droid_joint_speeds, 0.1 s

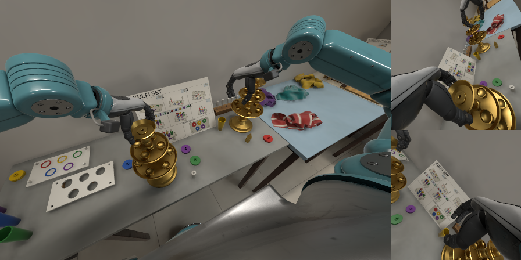R joints 53 85 -32 128 80 -73 30, 410 -346 337, 0 0 -100, 98 20 0, 42, tips 15 18 124, 24 75 125, 7 75 125. L joints 99 29 -85 117 71 -68 46, 425 1 319, 0 0 -100, -70 71 0, 76, tips 15 -1 125, 24 -92 125, 6 -90 125. Torso joints 383. Base. Head -26 49. Camera 115 -34 617, 59 -28 -75, -43 -90 0

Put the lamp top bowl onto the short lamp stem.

[0.00, 0.00, 0.00, 0.00, 0.00, 0.00, 0.00, 0.56, 0.000, 0.000, 0.000, 0.000, 0.000, 0.000, 0.000, 0.000, 0.000, -0.02, 0.01, -0.01, 0.00, -0.03, 0.02, -0.01, 0.36, 0.000, 0.000, 0.000, 0.000, 0.000, 0.000, 0.000, 0.000, 0.000, 0.000, 0.000, 0.000, 0.00, 0.00, 0.00]
